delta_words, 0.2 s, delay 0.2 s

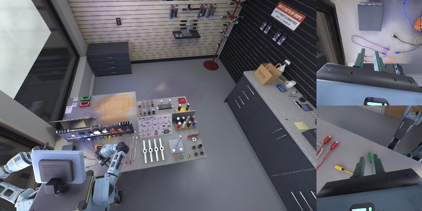R -476 1586 281, 45 78 -43, -68 -1 -74, 26. L -982 1394 335, 1 100 8, 100 -1 -4, 26. Base. Camera 1642, 3 82 57, 100 -3 0

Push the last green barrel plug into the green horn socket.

R right 5 down 39 near 4 tipaway 1 L right 0 tipaway 0 B500500500
